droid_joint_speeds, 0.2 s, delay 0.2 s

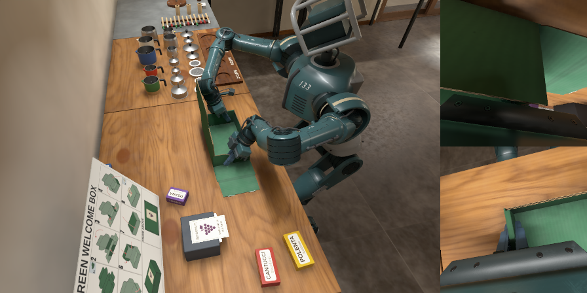R joints 97 36 -105 102 -64 90 -119, 360 -138 815, -44 -1 -90, -4 100 0, 9. L joints 110 28 -125 131 52 -71 115, 418 107 799, 56 3 -83, -3 100 1, 3. Torso joints 264. Base. Camera 574 838 1685, -12 -67 -73, -98 20 -2

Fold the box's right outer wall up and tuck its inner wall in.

[-0.07, -0.05, -0.05, -0.04, -0.07, -0.06, -0.04, 0.82, 0.00, 0.00, 0.00, -0.02, 0.01, 0.01, -0.01, 1.00, -0.001, 0.000, 0.000, 0.00]
